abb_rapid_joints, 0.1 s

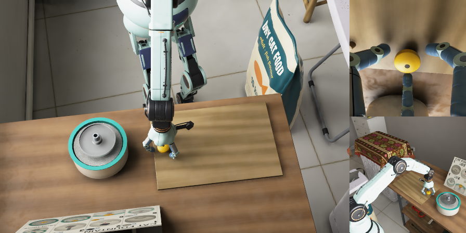R joints 21 53 71 4 49 16, 559 -223 29, 0 1 -100, 77 -63 -1, 62, tips 0 -39 146, 34 19 146, -34 19 147. Torso joints 269. Base. Camera 1322 -460 1622, -47 17 -87, 37 93 -1
MoveAbsJ [20.9,53.3,70.8,4.2,48.6,15.8], vmax, fine, tool0;
g_MoveTo 61.6;
Set_thumb [0.0,-38.7,146.3];
Set_index [34.0,19.4,146.4];
Set_middle [-33.5,19.2,147.1];
Set_torso [269.0];
Set_base [0.0,0.0,0.0];

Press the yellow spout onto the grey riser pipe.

MoveAbsJ [20.9,53.2,70.9,4.3,48.5,15.8], vmax, fine, tool0;
g_MoveTo 40.6;
Set_thumb [0.0,-27.7,146.3];
Set_index [24.0,14.3,146.3];
Set_middle [-22.5,13.2,146.1];
